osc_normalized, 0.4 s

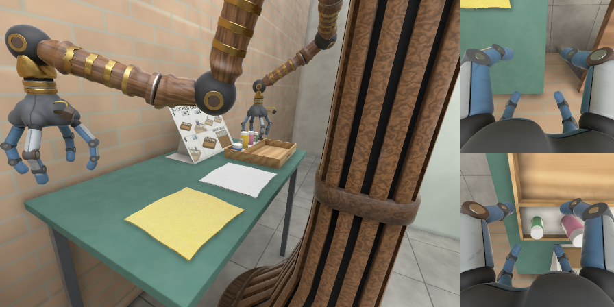R 445 -599 92, 0 0 -100, 70 71 0, 126, tips 0 -73 179, 72 0 179, 0 72 179, -72 0 179. L 580 419 161, 0 0 -100, -70 71 0, 130, tips 0 75 179, 74 0 179, 0 -75 179, -74 0 179. Base. Camera -61 654 378, 46 -83 -31, -87 -49 4

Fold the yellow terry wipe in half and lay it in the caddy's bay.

[0.000, -0.001, 0.130, 0.000, 0.000, 0.000, -0.33, 0.000, 0.000, 0.000, 0.000, 0.000, 0.000, 0.000, 0.000, 0.000, 0.000, 0.000, 0.000, 0.000, 0.000, 0.000, 0.000, 0.000, 0.000, -0.33, 0.000, 0.000, 0.000, 0.000, 0.000, 0.000, 0.000, 0.000, 0.000, 0.000, 0.000, 0.000, 0.000, 0.000, 0.000]
